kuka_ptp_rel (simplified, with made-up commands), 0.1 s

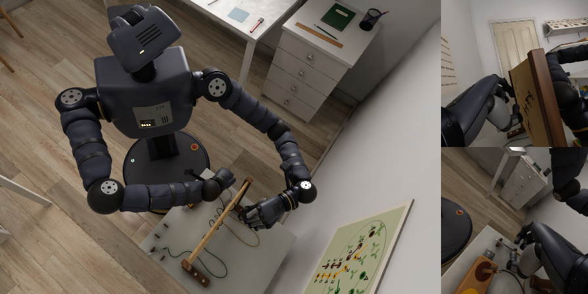R joints 97 -8 -115 86 -46 40 119, 339 195 759, 1 1 -100, -62 78 0, 9, tips 17 30 106, 18 64 108, 7 43 74, -10 40 66, -22 39 60. L joints 39 48 -19 91 134 -69 -41, 517 190 969, -11 -81 -57, -41 56 -72, 8, tips 18 -30 106, 18 -63 108, 6 -43 74, -10 -40 66, -21 -39 60. Torso joints 550. Base. Camera 645 14 1791, -40 20 -89, 28 96 9

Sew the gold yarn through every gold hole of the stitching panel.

R: PTP_REL {A1 -0.83, A2 0.04, A3 0.19, A4 -0.29, A5 -0.99, A6 0.17, A7 0.27}
R: GRIP(8.3)
L: PTP_REL {A1 0.08, A2 0.02, A3 0.00, A4 0.00, A5 0.01, A6 -0.01, A7 0.07}
L: GRIP(8.1)
